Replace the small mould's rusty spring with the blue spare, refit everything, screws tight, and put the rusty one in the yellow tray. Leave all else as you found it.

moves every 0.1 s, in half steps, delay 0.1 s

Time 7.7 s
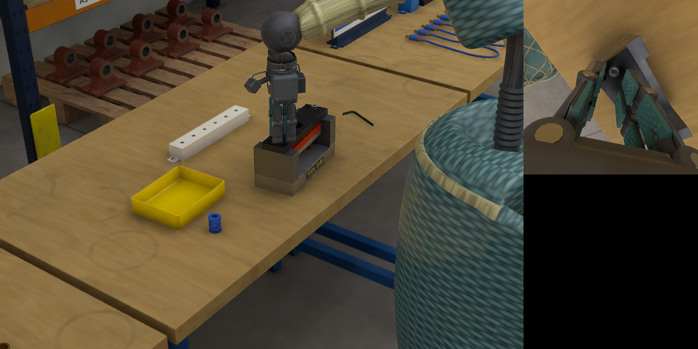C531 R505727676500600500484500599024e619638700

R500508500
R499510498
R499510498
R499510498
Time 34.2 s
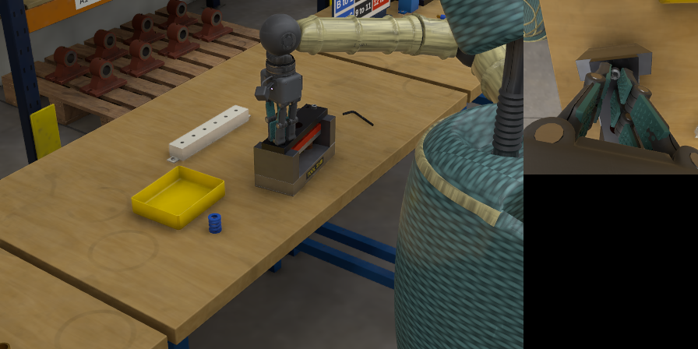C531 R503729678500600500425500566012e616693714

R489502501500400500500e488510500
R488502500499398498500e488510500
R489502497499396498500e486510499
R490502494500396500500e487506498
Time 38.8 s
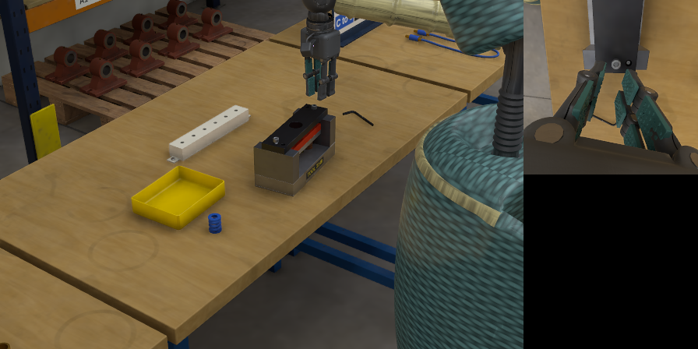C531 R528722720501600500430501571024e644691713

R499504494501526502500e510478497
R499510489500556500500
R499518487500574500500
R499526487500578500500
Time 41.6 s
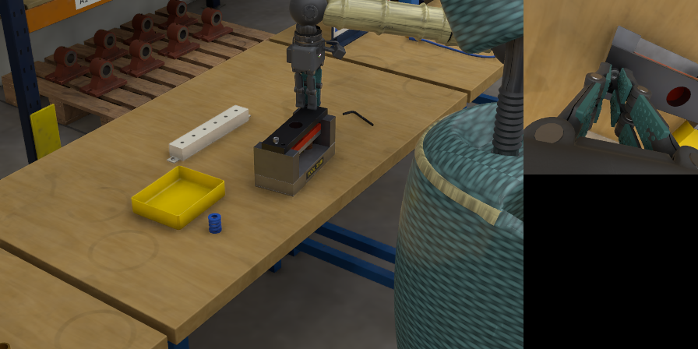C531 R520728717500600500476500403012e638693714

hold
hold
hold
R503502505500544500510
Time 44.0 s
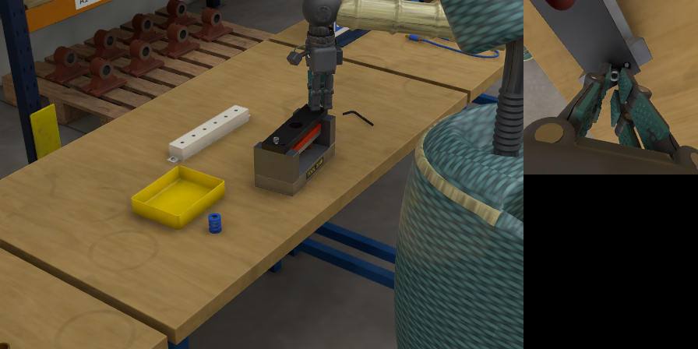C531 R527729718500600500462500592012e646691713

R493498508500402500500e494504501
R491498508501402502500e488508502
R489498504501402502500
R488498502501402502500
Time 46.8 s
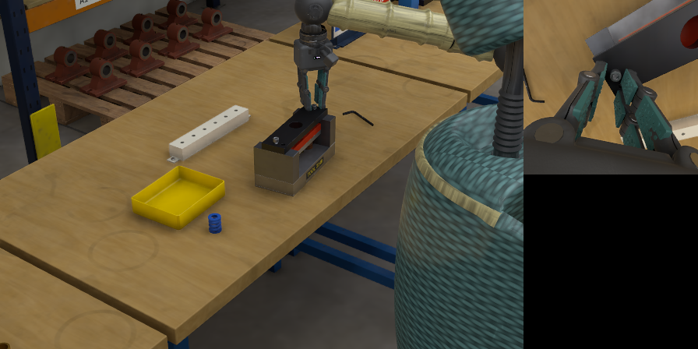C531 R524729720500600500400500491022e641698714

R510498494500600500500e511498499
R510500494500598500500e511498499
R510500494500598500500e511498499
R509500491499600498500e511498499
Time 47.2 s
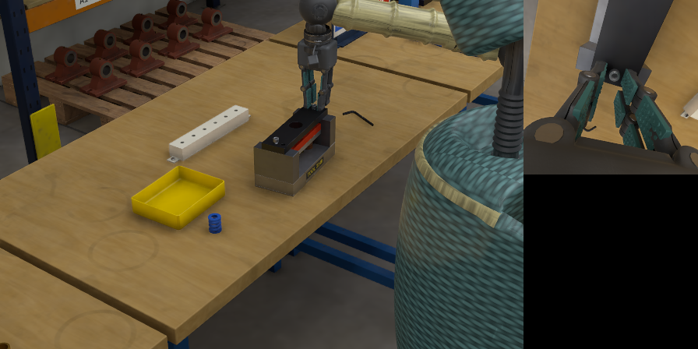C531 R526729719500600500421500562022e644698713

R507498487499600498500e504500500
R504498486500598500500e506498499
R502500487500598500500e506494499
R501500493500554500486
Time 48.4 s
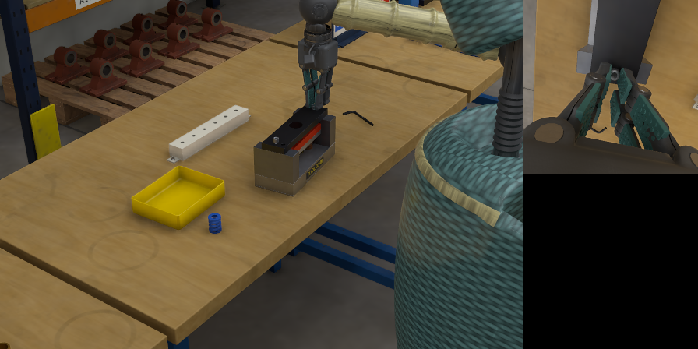C531 R525729720501600500409501542012e642698714

R488500500501400502500e489504501
R489500497500400500500e489504501
R488502495500400500500e489504501
R489502492500398500500e491500500
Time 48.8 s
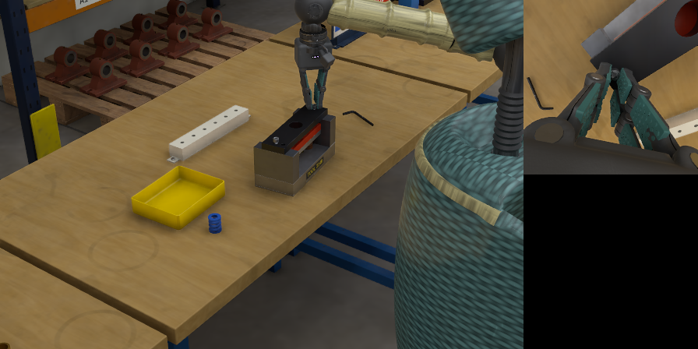C531 R522728720500600500405500468012e639699714

R492502491500398500500e494504501
R493502488500398500500e496506500
R495502487500398500500e496500500
R498502488500402500500e500502500
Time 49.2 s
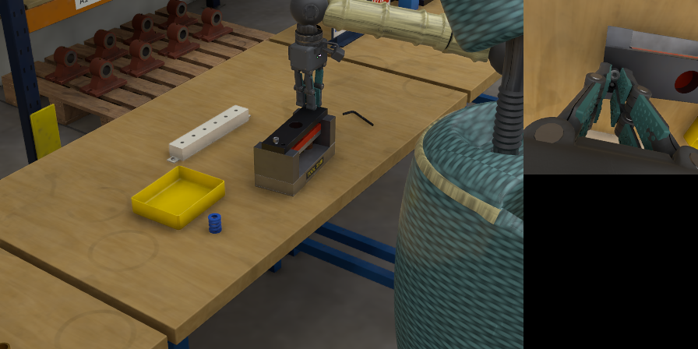C531 R520728718500600500455500411012e637699714

R500502491498436501500e500504500
R503502496498476501500
hold
hold
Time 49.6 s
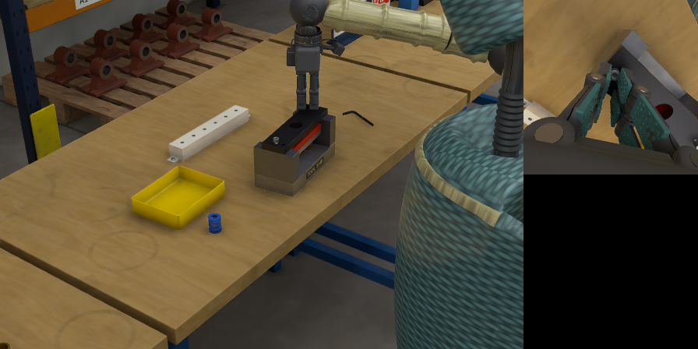C531 R520728717500600500493500400012e637699714

R503502505501544497510
R506502510499588498500e504496500
R509502511500604500500e509504500
R509502511502606499500
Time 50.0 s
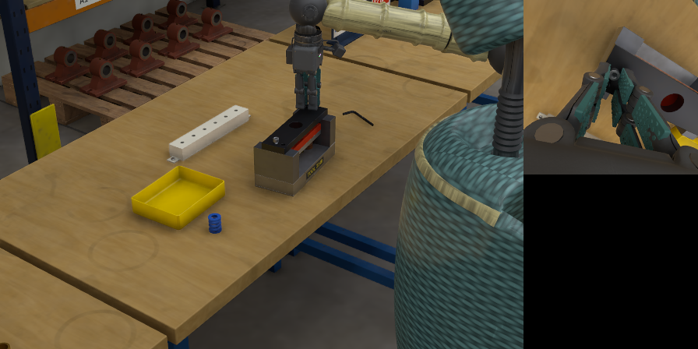C531 R521729718500600499453500412022e638699714

R508500507502606499500
R509498504500604500500e511496499
R511498503500600500500e511500499
R513500502500600500500e511500499
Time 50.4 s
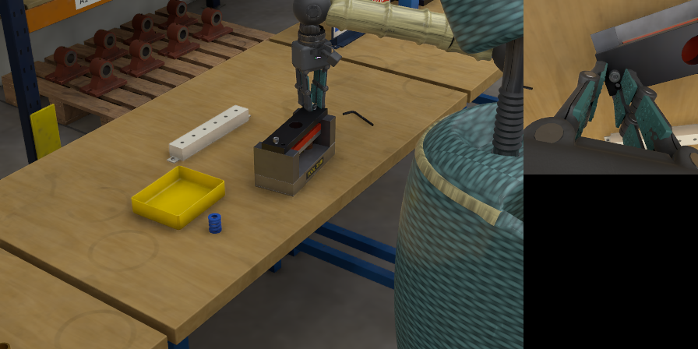C531 R523729720500600500404500472022e640698714

R511498499500600500500e515498498
R510498494500598500500e515500498
R510498494500598500500e515498498
R509500492500598500500e511496499
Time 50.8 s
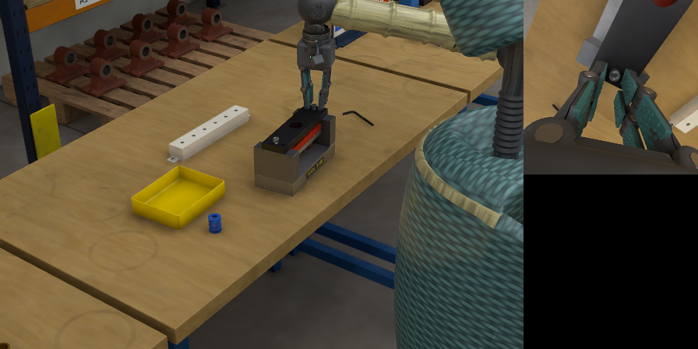C531 R525729720500600500411500546022e643698713

R509500491500598500500e511496499
R507500487500600500500e506498499
R504498486500600500500e504502500
R502498487500598500500
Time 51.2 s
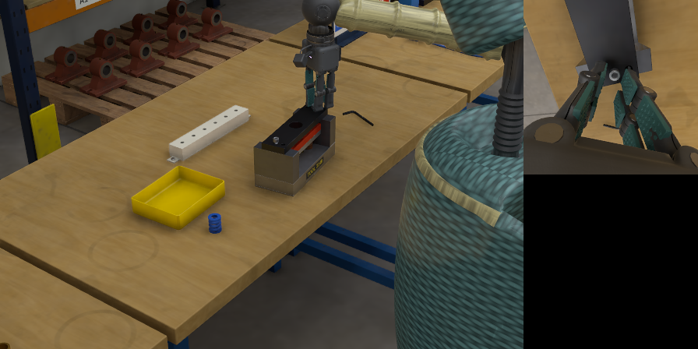C531 R527729718500600500467500594022e645698713

R501500493500554500486
R499502503499474498500
R497500511500420500500e496502500
R495498512500402500500e494508501
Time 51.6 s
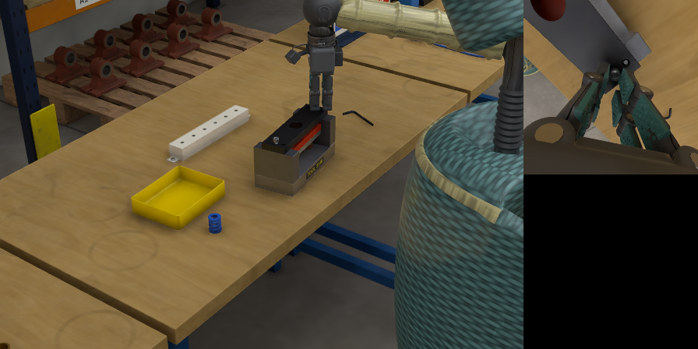C531 R528729717500600500489500599012e645697713

R494498510500402500500e494508501
R491500508500402500500
R490500506500402500500
R489500504500402500500e489504501
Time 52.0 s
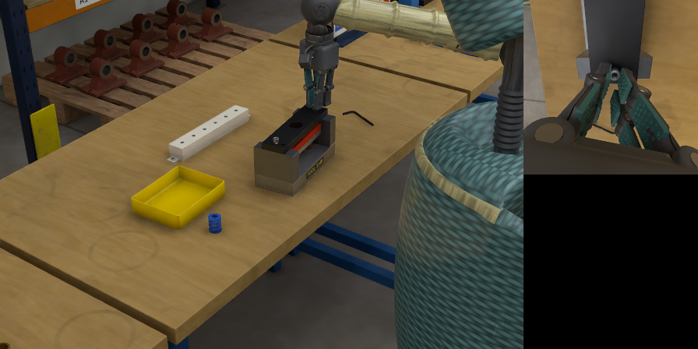C531 R526729720500600500419501558012e643697714

R488500502501400502500e489510501
R487500498501400502500e489508501
R488500495500400500500e489504501
R488500495500400500500e489502501
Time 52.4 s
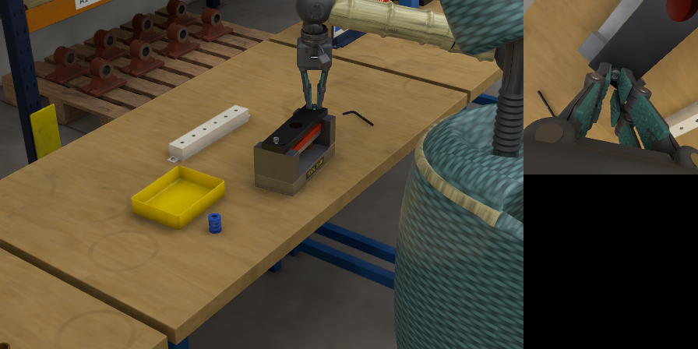C531 R523729720500600500401500486012e640699714

R491500491500398500500
R491500489500398500500
R493500488500398500500e491502500
R495500487500398500500e494512501
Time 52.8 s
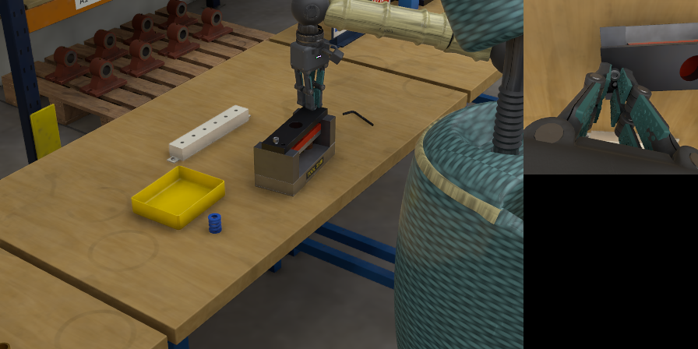C531 R521729719500600501439500421012e638698714

R498500488499402498500
R501500490499436498500
R503500496500476500500
hold
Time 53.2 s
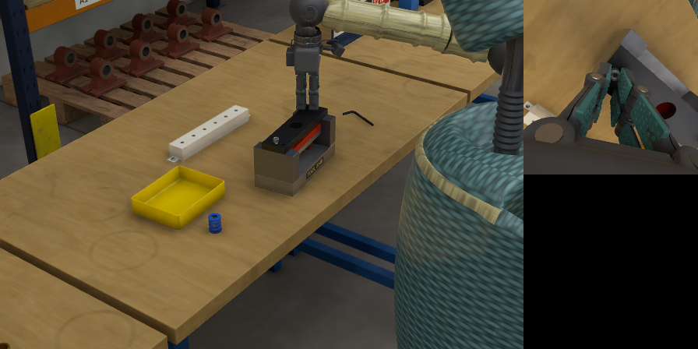C531 R520729717500600501492501400012e637699714

hold
R505500504499544498510
R506500510499588498500e504502500
R509500511499604498500e504504500
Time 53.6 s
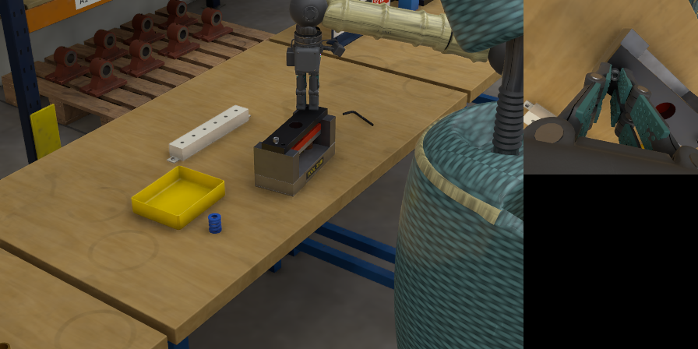C531 R520729718500600500471500404017e638699714

R508498509500606500500
R508498507500604500500
R509498504500602500500e511496499
R511498503500602500500e511500499
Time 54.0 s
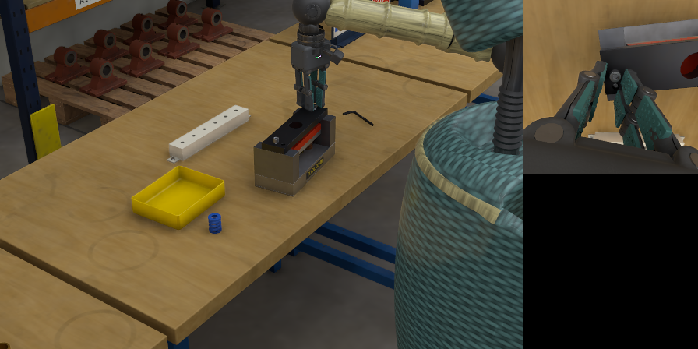C531 R522729720500600500411500454022e640698714

R513500502500600500500e511500499
R511498499500598500500e511496499
R510498494500598500500e511498499
R510500494499598498500e511498499
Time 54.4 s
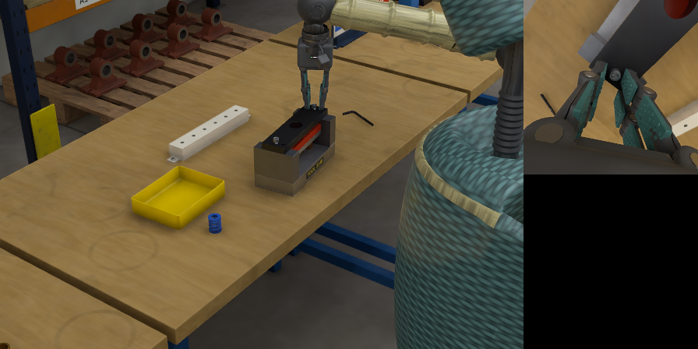C531 R525729720500600500404500528022e643698714

R510500494499598498500e511498499
R509498491500600500500e511498499
R507498487500600500500e511498499
R504500486500598500500e504500500
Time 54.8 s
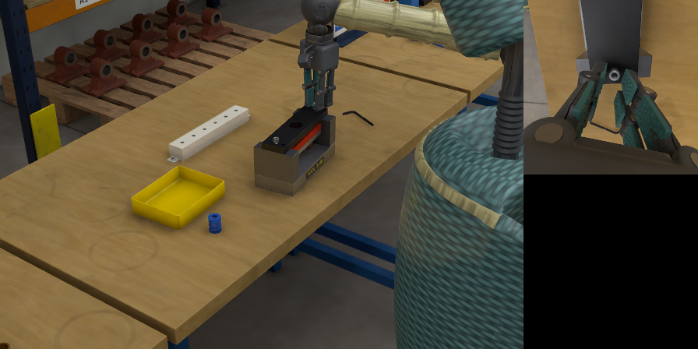C531 R527728718500600500450500587022e645697713

R501500486500598500500e500500500
R501500493500554500486e500498500
R499502503500474500500
R497498511500420500500
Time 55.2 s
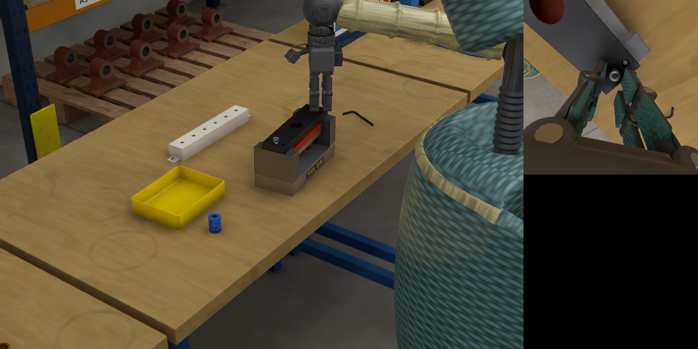C531 R528729717500600500496500600019e645697713

R497500511500404500500e496502500
R494500510500402500500e489510501
R491500509500402500500e489504501
R490500506500402500500e489498501
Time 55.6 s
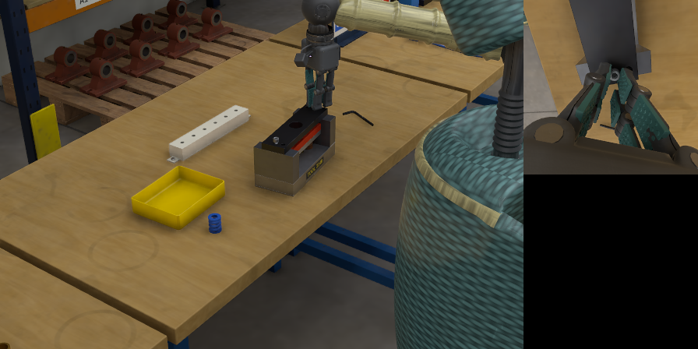C531 R526729719500600499431501572012e643698713

R489500504503402501500e489502501
R488500502501402502500e489504501
R488500500500402500500e489504501
R487500498500398500500e489506501
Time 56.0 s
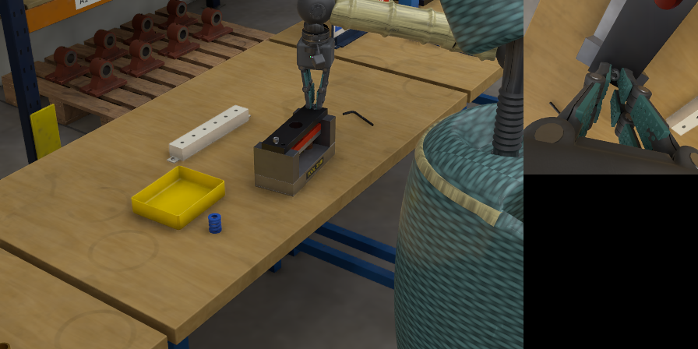C531 R524728720500600500401500515012e641698714

R488500495500398500500e489506501
R489500492501398502500e489504501
R490500490500398500500e491502500
R493500488500398500500e496498500
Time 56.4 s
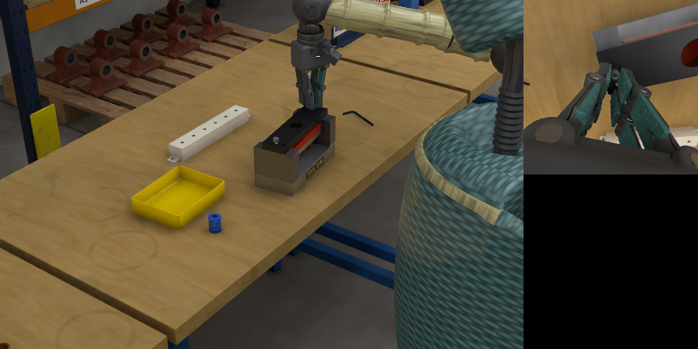C531 R521728719500600500425500434012e638699714

R495500487498398501500e496500500
R498500488498404501500e498512501
R500500491500436500500e497520502
R502500495500474500500e500512500
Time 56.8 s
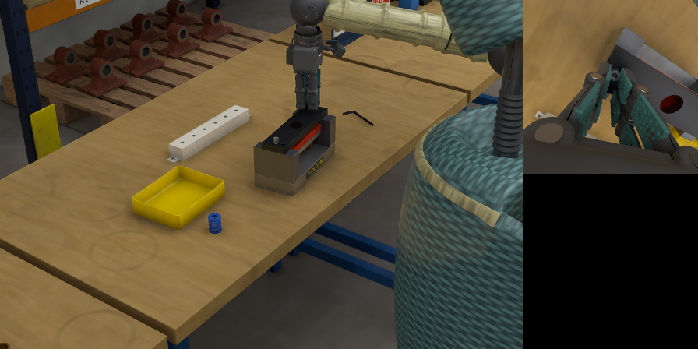C531 R520728717500600500487500401012e637701714

hold
R502500499
hold
hold
R503500505500546500510
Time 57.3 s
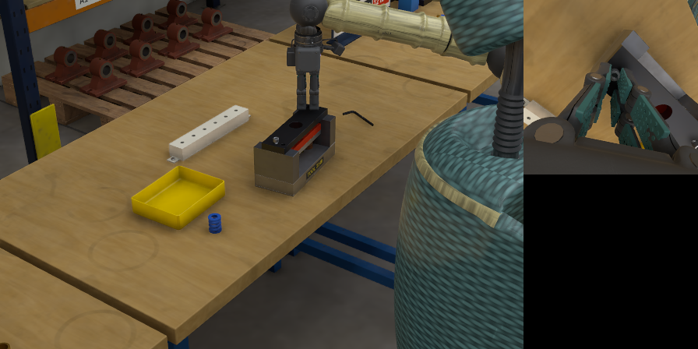C531 R520728717500600500493500400012e637701714

R505500509499590498500e503500501
R506500510499604498500e506502499
R508500509500604500500e506502499
R509500509500604500500e509498500
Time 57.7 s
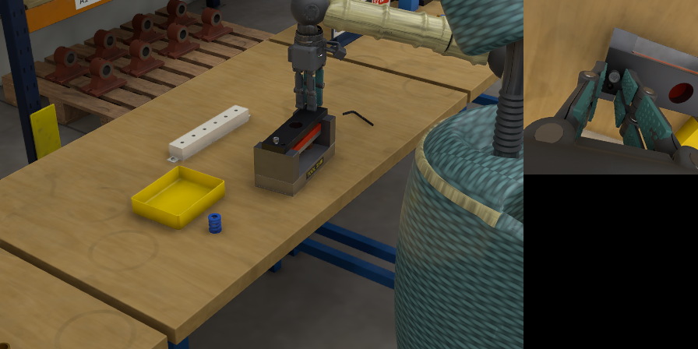C531 R521728719500600500436500424022e638701714

R512500505500604500500e511498499
R511498503500602500500e511498499
R512500500500600500500e511502499
R511500499499598498500e512498500
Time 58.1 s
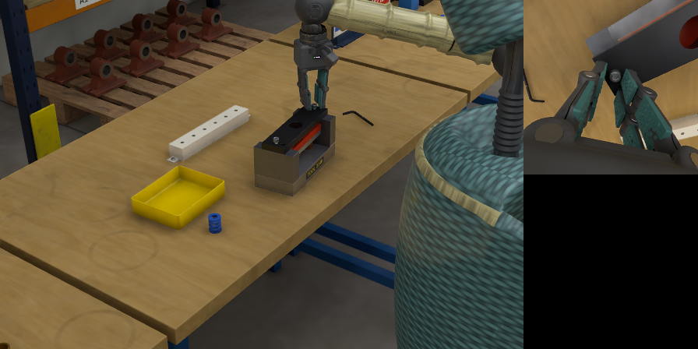C531 R524728720500600500400500491022e641701714

R511500496499598498500e511496499
R510498494500600500500e511498499
R509498492500600500500e511500499
R509498491500598500500e509500500
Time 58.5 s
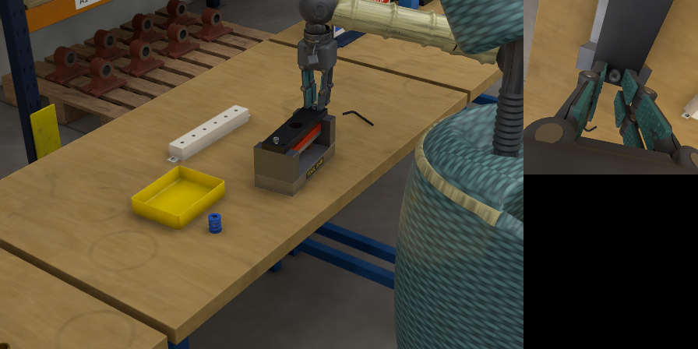C531 R526729719500600500422500562022e643701714

R508500489500598500500e507500501
R504500486500598500500e504500500
R501500486499598498500
R501500493499554498486
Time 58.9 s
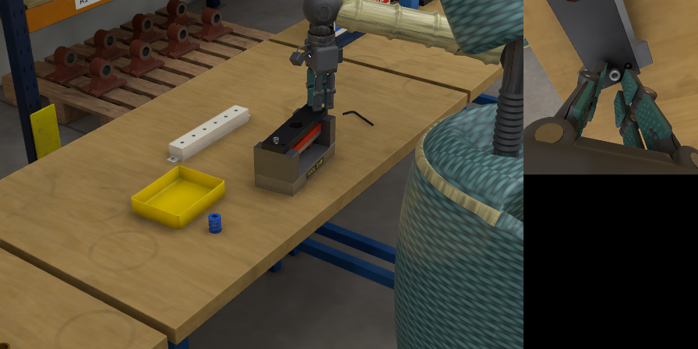C531 R528729717500600500485500599022e644700713

R499498503500476500500
R496498509500420500500e498504501
R494498510500402500500e494506501
R493498508501402502500e494502501
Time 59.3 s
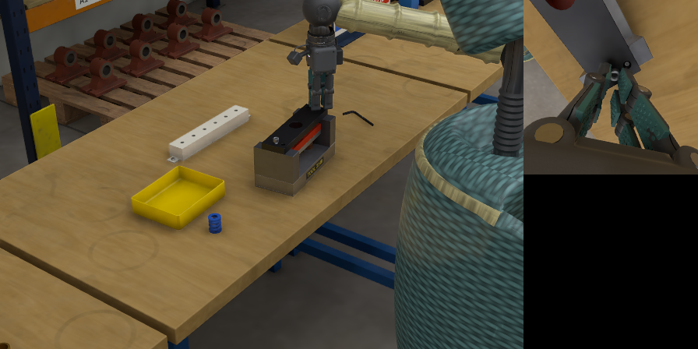C531 R527729718500600500462501593012e644700713

R491498508501402502500e494502501
R490498506500402500500e489502501
R489498504500402500500e489502501
R489498501500402500500e489502501
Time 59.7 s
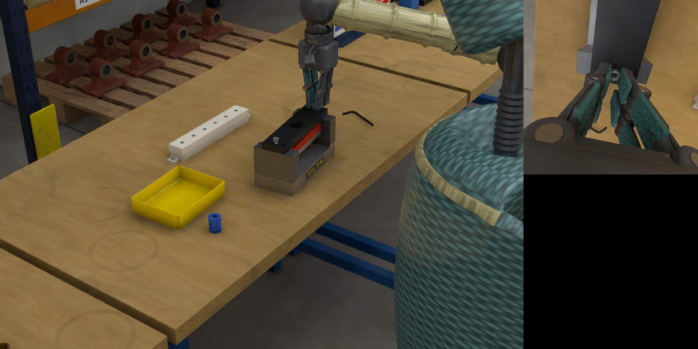C531 R525729720500600500409501542012e641701714

R487498498500402500500e489502501
R488498495500400500500e489500501
R487498493500398500500e491500500
R491498491498398501500e491502500
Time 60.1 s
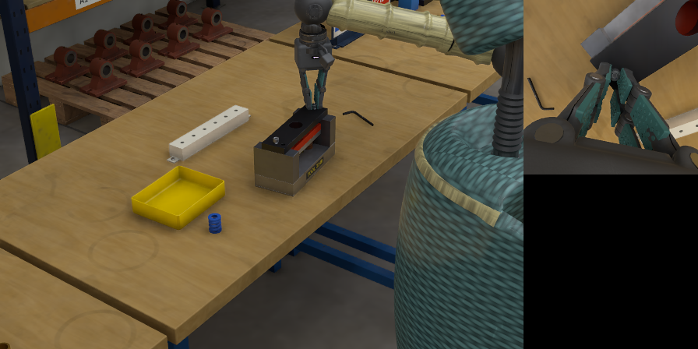C531 R522729720501600500405501468012e639701714

R491498489498398501500e491506500
R493498488500398500500
R495498487500396500500
R498500488500402500500
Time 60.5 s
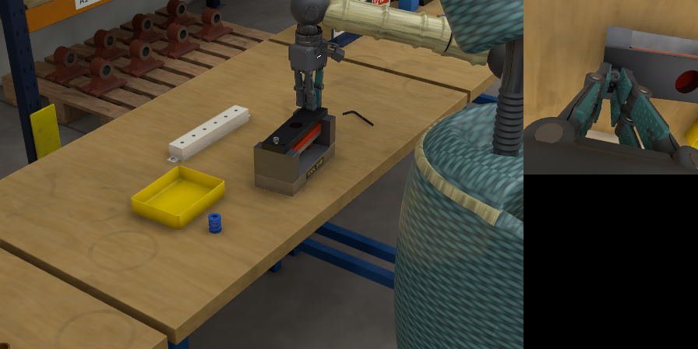C531 R520729718500600500455500411012e637701714

R501500490500434500500
Re493522499
R503500498499496498500e496524500
hold
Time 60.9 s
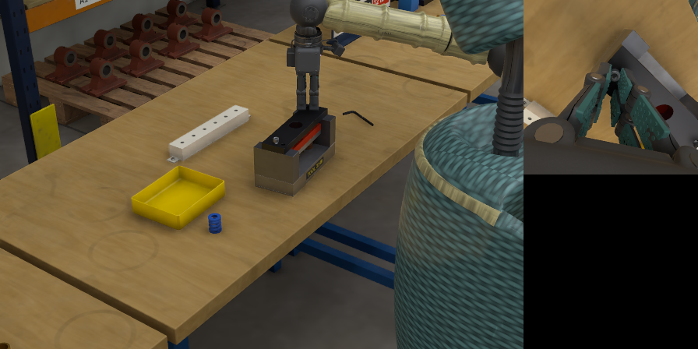C531 R520729717500600500493500400012e636703714

hold
hold
R503500505500546500510
R506500510500590500500
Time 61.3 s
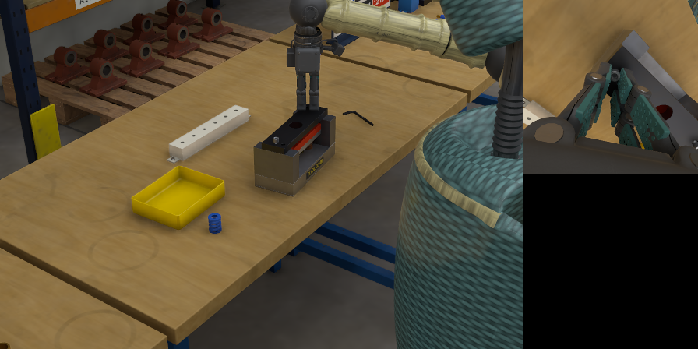C531 R520729717500600500489500401012e636703714

R508498509499604498500
R507496508500604500500
R507498508500604500500
R511498508500604500500
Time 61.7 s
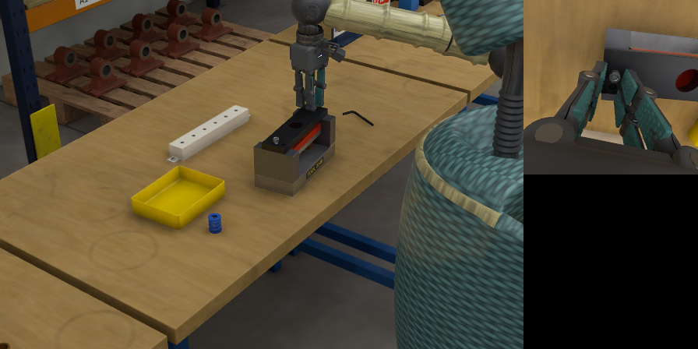C531 R522729719500600500422500438022e639700714

R514498504500602500500
R512498500500598500500
R511500499500598500500
R511500496500598500500
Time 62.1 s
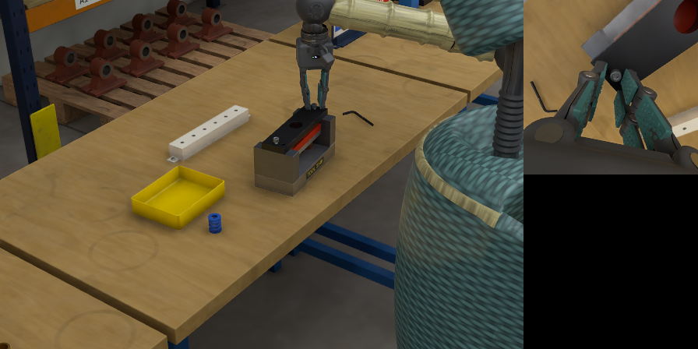C531 R524728720500600500400500510022e642698714

R512498493500600500500
R509498492500600500500
R506498490500598500500
R505500488499598498500
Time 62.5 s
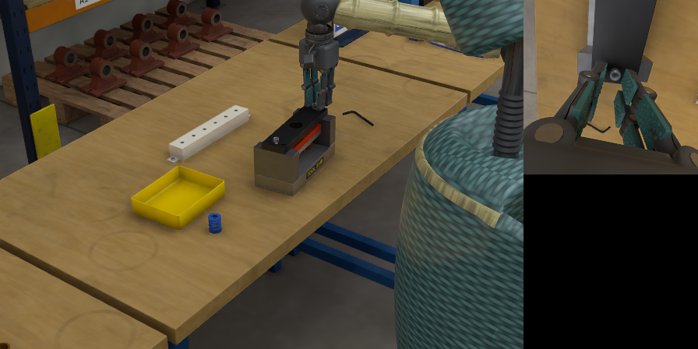C531 R527728719500600500435500576022e645695713

R505500488500598500500
R502498487500598500500
R500498491500554500486
R498498501500476500500
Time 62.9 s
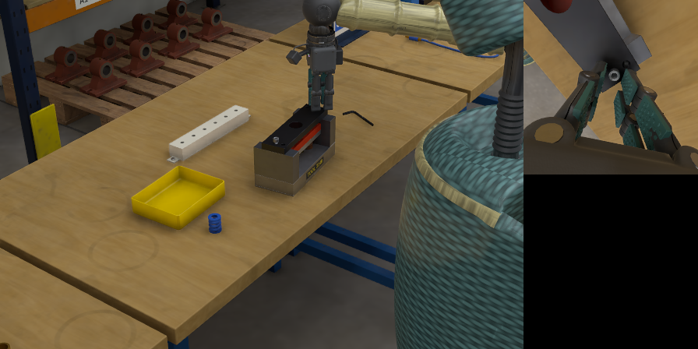C531 R528728717500600500499500600022e646693713

R499500510500420500500
R497500511498402501500
R494498510500402500500
R493498508500402500500
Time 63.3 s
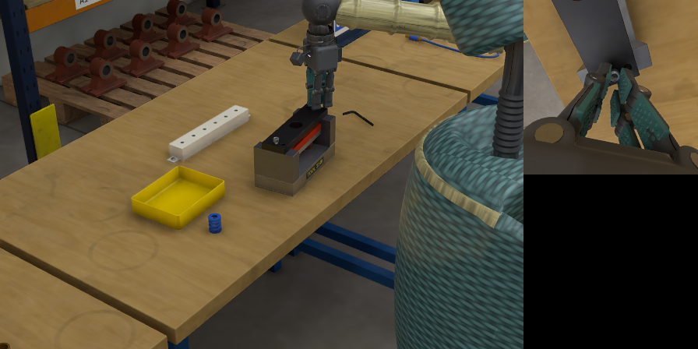C531 R527728718500600499445500584012e645692713

R491494508500402500500
R490494506500402500500
R488494502501402502500
R488494500501402502500
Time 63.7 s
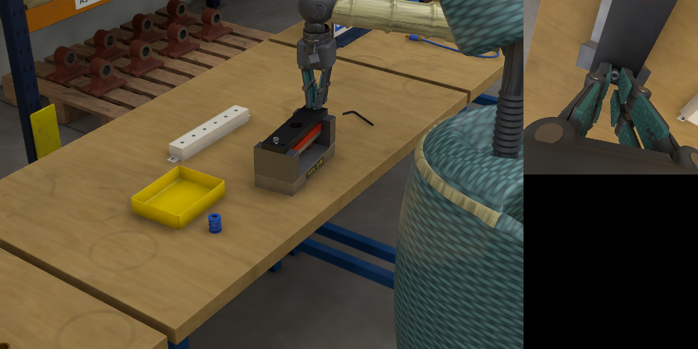C531 R525728720501600499403501524012e643691713

R487494498501400502500
R488494495500398500500
R489494492500398500500
R491494491500398500500
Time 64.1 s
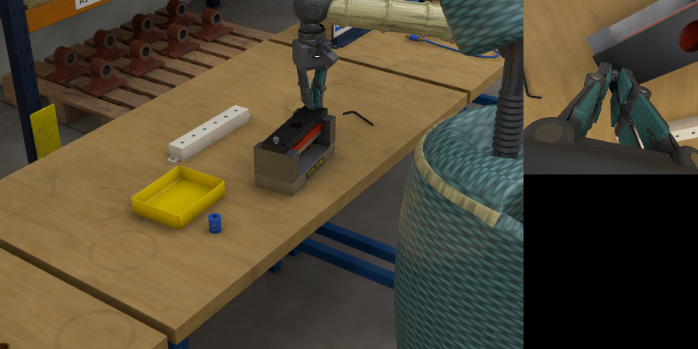C531 R522728720501600500413501450012e640691713

R492494491498398501500
R495494487498398501500
R498494488500402500500
R500494491500436500500
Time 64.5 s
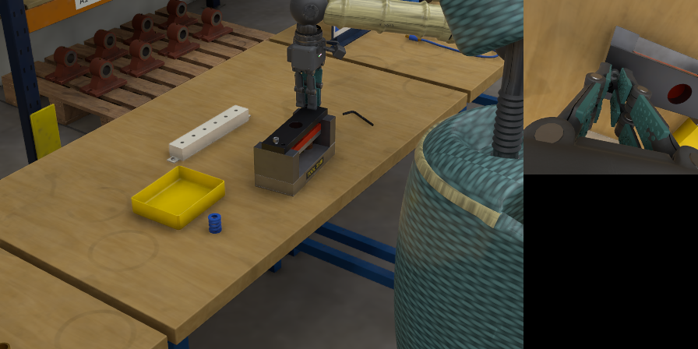C531 R520728718500600500473500404012e639690714

R500494496500476500500
hold
hold
R503494505500544500510e497522502
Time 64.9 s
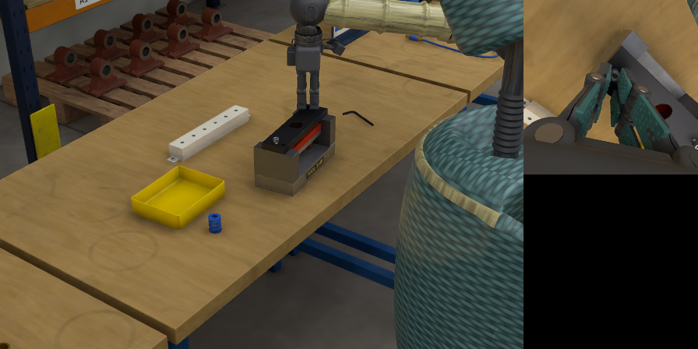C531 R520728717500600500492500400012e639690713

R505496509499590498500
R506496510499604498500
R508498509502604499500e506496499
R508502507502602499500e511500499
